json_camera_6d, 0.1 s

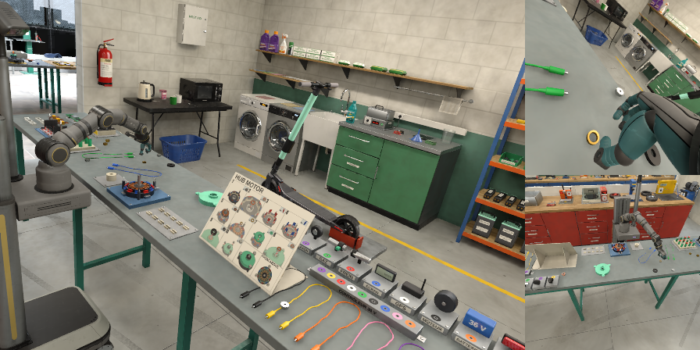R -691 -120 2147, -26 89 37, 33 -27 90, 20, tips 14 17 91, 14 62 92, 5 37 62. Base. Camera 773, 15 -93 -34
{"arm": {"position": [-0.691, -0.120, 2.147], "rotation": [-0.907, -0.356, 0.224, 0.331, -0.274, 0.903], "gripper": 0.020, "thumb": [0.014, 0.017, 0.091], "index": [0.014, 0.062, 0.092], "middle": [0.005, 0.037, 0.062]}, "base": [0.000, 0.000, 0.000]}

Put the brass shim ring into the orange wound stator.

{"arm": {"position": [-0.695, -0.097, 2.156], "rotation": [-0.908, -0.354, 0.224, 0.331, -0.279, 0.901], "gripper": 0.020, "thumb": [0.014, 0.017, 0.091], "index": [0.013, 0.062, 0.092], "middle": [0.005, 0.037, 0.062]}, "base": [0.000, 0.000, 0.000]}
